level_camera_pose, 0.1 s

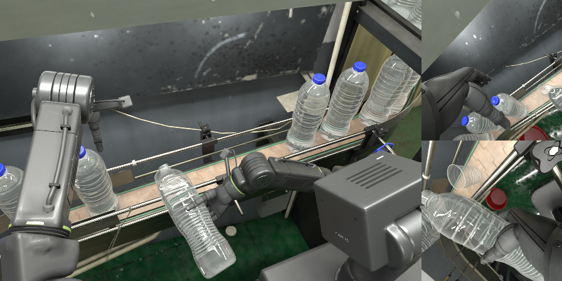R -54 801 433, -90 0 -44, -6 99 12, 74, tips 4 2 105, 20 89 104, 4 88 105, -10 89 102, -24 89 85. L -229 530 467, 0 100 0, 37 0 -93, 81, tips 13 10 103, 18 -89 104, 3 -90 105, -11 -90 102, -24 -88 86. Camera 1842, 0 77 64, 100 0 0
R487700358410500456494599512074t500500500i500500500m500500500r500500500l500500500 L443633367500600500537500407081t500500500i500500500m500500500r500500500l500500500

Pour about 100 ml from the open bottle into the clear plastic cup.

R487700358410500456495599510060t510537498i497476504m499482499r499493502 L443632367500600500537500407081
